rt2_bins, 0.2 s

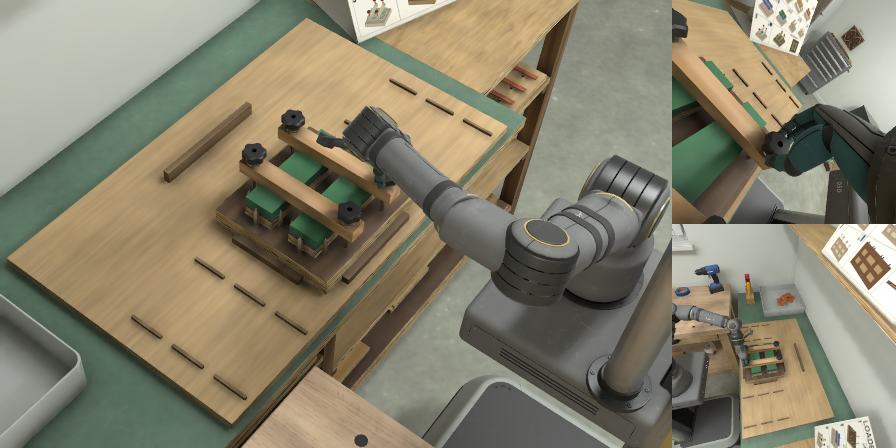R 402 56 142, 0 0 -100, 8 -100 0, 25, tips 13 20 104, 18 60 105, 3 56 105. Base. Camera -110 1003 1326, 34 -53 -78, -80 -60 6

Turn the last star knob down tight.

0 128 128 128 128 128 127 225 128 128 128 128 129 128 128 128 128 128 128 128
